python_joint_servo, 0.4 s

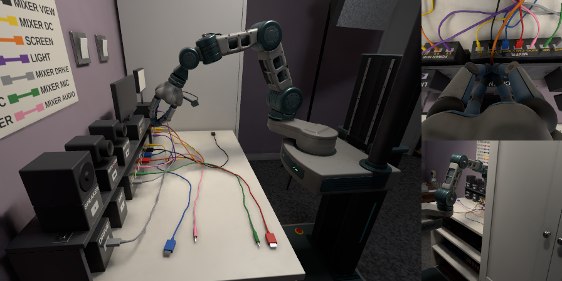R joints 57 -69 20 92 10 38 -38, 678 -76 170, 51 -4 -86, 66 67 36, 0, tips 0 -11 159, 12 0 159, 0 8 158, -9 0 159. Torso joints 542. Base. Camera 553 721 430, -10 -91 -40, -99 10 1
arm.servo_j([0.995, -1.209, 0.349, 1.601, 0.182, 0.669, -0.656])
arm.gripper.move(0.000)
arm.move_thumb(0.000, -0.011, 0.159)
arm.move_index(0.012, 0.000, 0.159)
arm.move_middle(0.000, 0.008, 0.158)
arm.move_ring(-0.009, 0.000, 0.159)
torso.move(0.542)
base.move(0.000, 0.000, 0.000)

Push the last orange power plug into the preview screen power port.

arm.servo_j([0.960, -1.158, 0.396, 1.539, 0.173, 0.676, -0.666])
arm.move_thumb(0.000, 0.016, 0.141)
arm.move_index(-0.025, 0.000, 0.132)
arm.move_middle(0.000, -0.025, 0.133)
arm.move_ring(0.026, 0.000, 0.132)
